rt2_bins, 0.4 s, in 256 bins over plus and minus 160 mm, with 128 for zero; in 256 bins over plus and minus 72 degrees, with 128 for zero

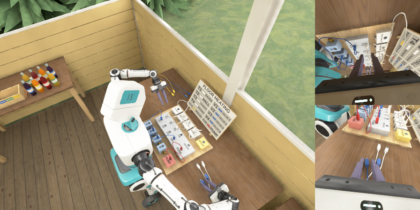R 366 -411 28, -12 76 -64, 99 15 0, 30. L 422 238 174, 1 -62 -78, 100 1 1, 30. Base. Camera 28 -599 1383, 22 56 -80, 88 -46 -8

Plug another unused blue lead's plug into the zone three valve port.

0 127 131 119 128 128 128 255 154 191 164 151 128 129 196 128 128 128
